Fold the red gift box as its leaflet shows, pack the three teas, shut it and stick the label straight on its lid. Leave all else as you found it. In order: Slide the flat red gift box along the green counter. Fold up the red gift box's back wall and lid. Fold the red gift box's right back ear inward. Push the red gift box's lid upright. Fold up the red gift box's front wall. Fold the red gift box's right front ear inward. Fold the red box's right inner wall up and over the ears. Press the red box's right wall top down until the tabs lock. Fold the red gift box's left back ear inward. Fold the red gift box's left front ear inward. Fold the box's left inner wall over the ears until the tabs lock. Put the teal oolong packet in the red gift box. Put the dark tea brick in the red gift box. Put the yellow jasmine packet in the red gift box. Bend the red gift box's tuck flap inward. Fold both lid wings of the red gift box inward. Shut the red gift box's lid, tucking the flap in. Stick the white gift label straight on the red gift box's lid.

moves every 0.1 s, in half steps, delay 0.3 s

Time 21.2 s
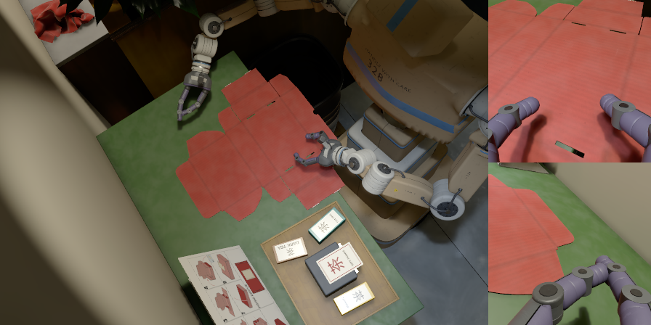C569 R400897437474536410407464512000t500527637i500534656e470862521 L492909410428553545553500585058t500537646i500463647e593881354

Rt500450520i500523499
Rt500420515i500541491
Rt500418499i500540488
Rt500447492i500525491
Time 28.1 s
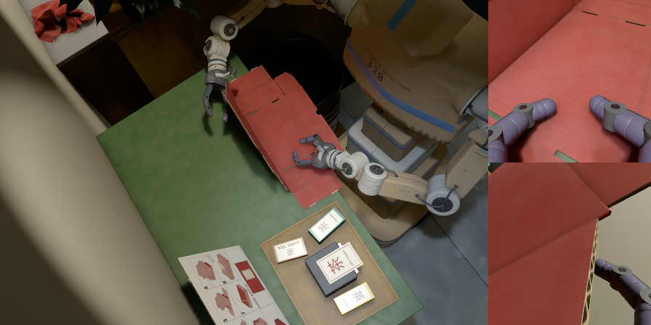C569 R428877429503504400437423494042t500470646i500529647e474861529 L488917412428552546553497585031t500527644i500480643e590882358

R551490532514494466500 Lt500508501i500488503
R554494534514494466500 Li500487503
R552496533514494466500 Lt500508501
R545498526513496472500 Li500487503
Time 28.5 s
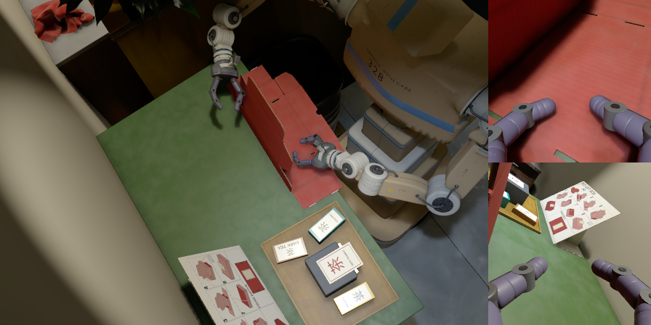C569 R437874434511511401420443485041t500471646i500529647e477857536 L488917412428552547553497585032t500527644i500479643e591882358

R532498518509498482500
R504498500500500500500t500499499
R477500481490502520500 Lt500505501
R462502471486504529500
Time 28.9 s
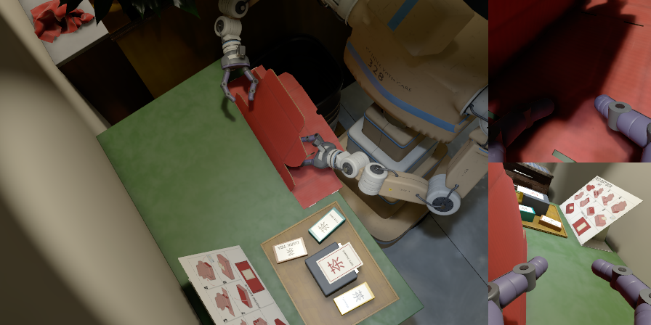C569 R446874440516518403410462478041t500471647i500529647e482854542 L488917412428552547553497585037t500532645i500478643e591882358

R455504470486504534500 Li500487503
R454502468485504535500
R454502468485506535500
R455508470488508535500
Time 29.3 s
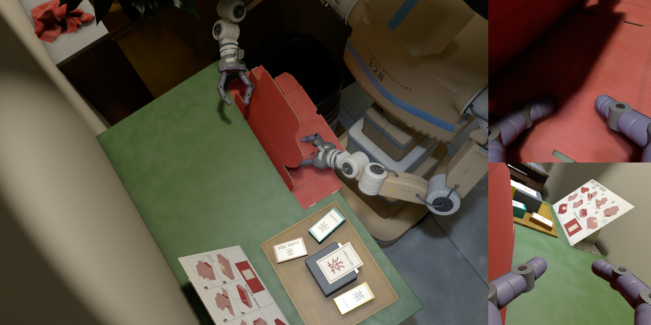C569 R443874438514515402414453481042t500470646i500529647e480856540 L488917412429552547553497585038t500532645i500478643e590882358

R455516470489510536500
R455522470492512535500
R457530471495514535500
R458534469494516536500
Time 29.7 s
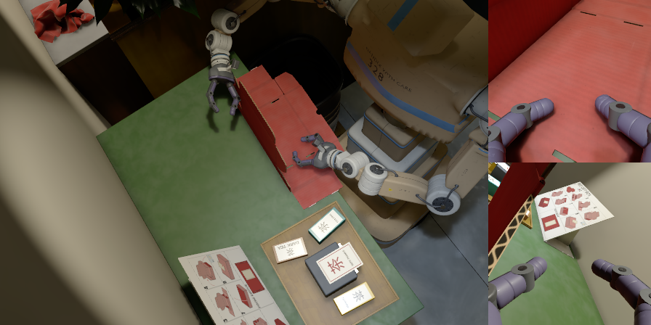C569 R431876430507506400430429491042t500470646i500529647e475859533 L488917412429552547553497585038t500532645i500478643e590882358

R460532470495516535500
R472522480497512524500
hold
L508520495
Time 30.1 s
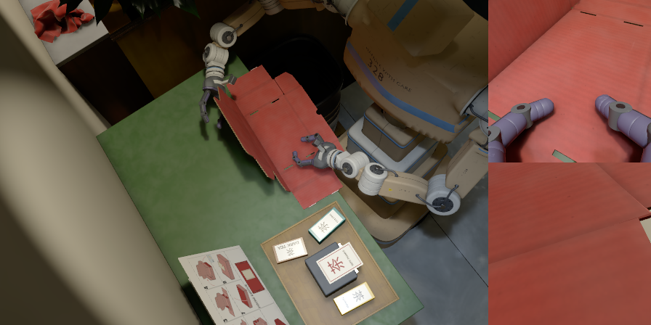C569 R421883424497501400451413501042t500470646i500529647e473863524 L488917412429552547553497585038t500532645i500478643e590882358

hold
R503498499502500501500
hold
Re504510490
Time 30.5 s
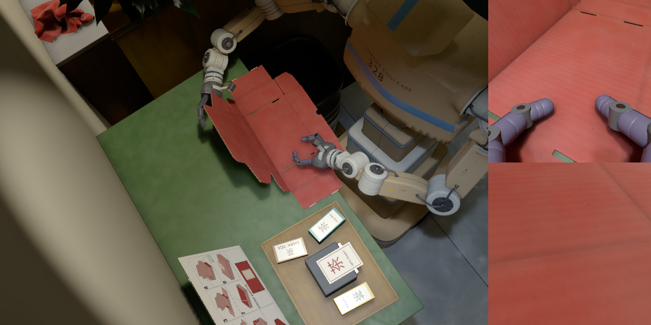C569 R418885422493500400457410503042t500470646i500529647e472865520 L488917412429552547553497585038t500532645i500478643e590882358

Re506518483
Re506518483
R503496499
hold
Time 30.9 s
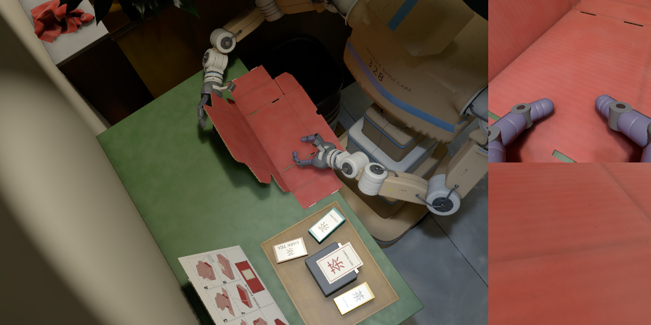C569 R418885422493500400458409503042t500470646i500529647e473866520 L488917412429552547553497585038t500532645i500478643e590882358

hold
L510516492
L517496480498500496500
L526476462
L539470435498502499500t500502501i500489503
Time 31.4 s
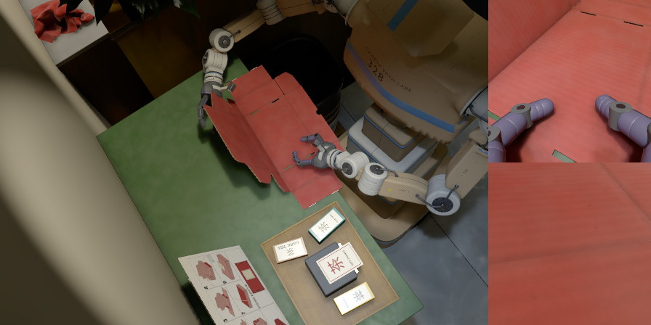C569 R419885422493500400458409502042t500470646i500529647e473869518 L488917412429552547553497585038t500532645i500478643e590882358

L551478416499504502500i500495501e546476439
L558488409499504502500t500501500e556474438
L557492410499504502500e556474445
L551496416499504502500
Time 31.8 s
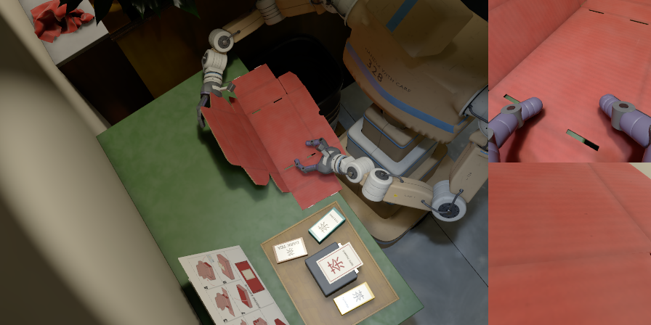C569 R418885422493501400458409502042t500470646i500529647e474869518 L493914404430554546554498584055t500537646i500465646e595881352

L545502424499504502500
L530516453
L514530481
R503496502 L505530496
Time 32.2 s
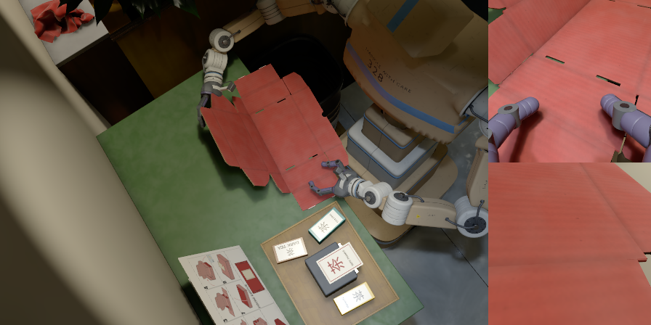C569 R418885422493500400458409502042t500470646i500529647e474869518 L505913385430553548556500583059t500538646i500463647e608876339

R507494507499500497500 L501522498
R524482525499500490500 L504518500
R541468540500500481500 L504518500
R548464544503498473500 Lt500499501
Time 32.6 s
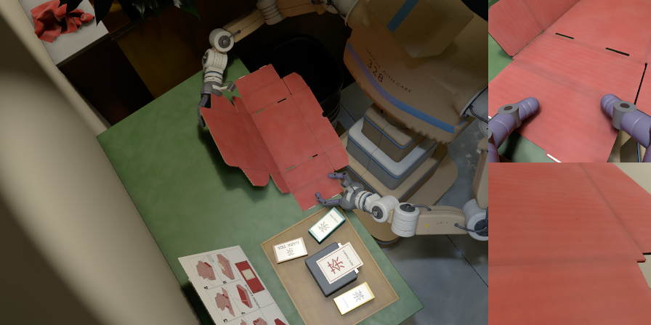C569 R418885422493500400458409502042t500470646i500529647e474868518 L508917378430552549557500582058t500538646i500464646e612875338

R549466538504494467500 Lt500498501
R545468530505492465500 L504518500498500496500
R543472525507490467500
R543478522508490465500t500501500 Li500498501
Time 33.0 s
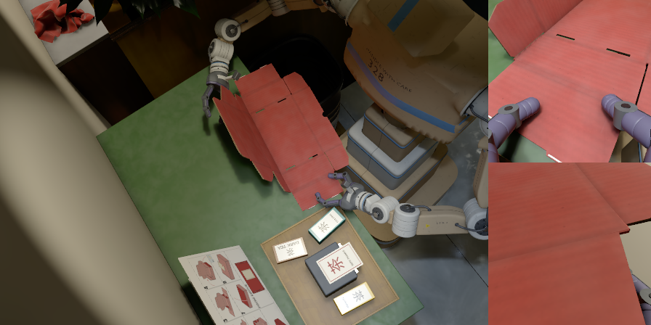C569 R425880430494502400446416502042t500470646i500529647e480869527 L508917378430551549557500582058t500538646i500464646e612875338

R545480522508490465500
R551486525510492466500
R555492530512494465500 Lt500497500
R556496531512496465500 Li500497501
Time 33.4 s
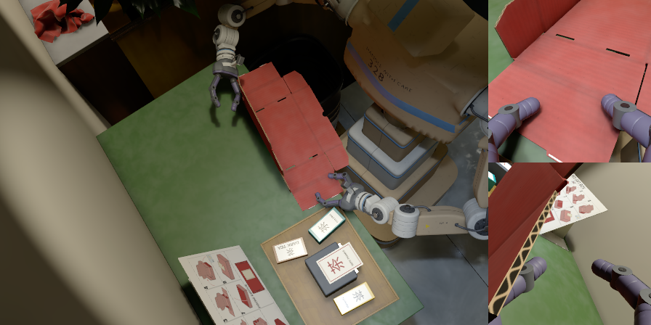C569 R435875436501508400426433494042t500470646i500529647e483866534 L508917378430551550558500582058t500538646i500464646e612875338

R559500530512496465500
R561514531513496468500t500499501
R567532535514496466500
R572550536514498466500 Lt500497500
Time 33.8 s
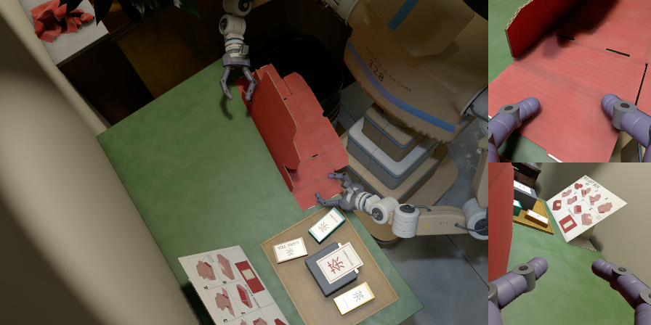C569 R446873442508516402412455486041t500471646i500529647e488865540 L508917378430551550558500582058t500538646i500464646e612875338

R572560536513498472500t500499500
R562572532510498480500
R553582529506498490500 Li500497502
R536580518503498495500 Lt500497500
